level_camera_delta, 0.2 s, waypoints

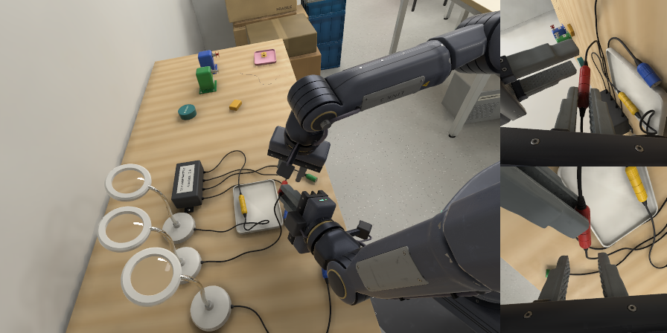R 18 494 412, -19 96 19, -91 -25 34, 32. L 3 492 354, -42 22 88, -32 87 -37, 12. Camera 576, -11 74 66, 99 15 0

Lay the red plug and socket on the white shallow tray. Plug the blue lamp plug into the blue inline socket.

R503495506491497500500 L493503503502495487488
